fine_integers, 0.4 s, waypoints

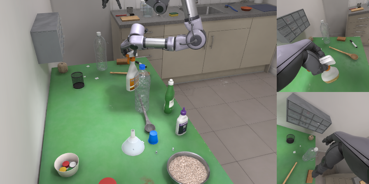R 480 -203 510, 0 0 -100, 100 0 0, 96, tips 15 -12 123, 26 105 124, 5 106 125, -16 106 122, -40 102 103. L 276 88 306, -15 -30 -94, -89 46 -1, 18, tips 15 -29 124, 22 -62 125, 5 -62 126, -12 -61 121, -31 -59 109. Base. Camera -27 1379 891, 17 -82 -55, -98 -20 0
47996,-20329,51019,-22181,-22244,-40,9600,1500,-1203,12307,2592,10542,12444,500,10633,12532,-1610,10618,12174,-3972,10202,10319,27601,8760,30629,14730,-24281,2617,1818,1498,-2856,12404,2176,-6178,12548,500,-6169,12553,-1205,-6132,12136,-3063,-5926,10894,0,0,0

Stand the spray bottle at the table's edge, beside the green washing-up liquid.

48019,-20313,51031,-22188,-22242,-63,9600,1499,-1201,12307,2591,10539,12445,500,10631,12533,-1610,10615,12175,-3972,10200,10320,18577,4997,30343,13707,-24731,2431,357,1816,-5942,11164,2076,-4379,11850,500,-5353,12170,-1203,-5769,12000,-3262,-5872,10895,-10,5,0
